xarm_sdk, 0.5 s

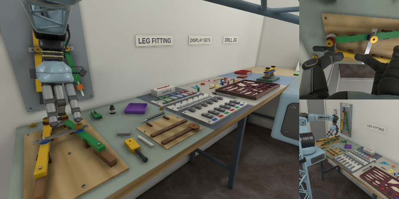R 719 440 91, -2 12 -99, -100 6 3, 29, tips 0 -27 158, 30 125 157, 0 25 160, -30 122 159. Camera 140 532 297, 71 -63 -33, -67 -74 -4
arm.set_servo_cartesian([719.3, 439.8, 91.1, 178.3, 6.8, -93.8])
arm.set_gripper_position(164)
arm.move_thumb(0.0, -27.4, 157.9)
arm.move_index(30.3, 124.5, 156.8)
arm.move_middle(0.0, 25.3, 159.7)
arm.move_ring(-30.3, 122.5, 159.0)

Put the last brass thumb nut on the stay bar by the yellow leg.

arm.set_servo_cartesian([719.2, 441.4, 91.4, 178.3, 6.1, -82.8])
arm.set_gripper_position(163)
arm.move_thumb(0.0, -27.8, 157.7)
arm.move_index(30.3, 123.9, 157.2)
arm.move_middle(0.0, 25.1, 159.6)
arm.move_ring(-30.3, 126.0, 155.6)
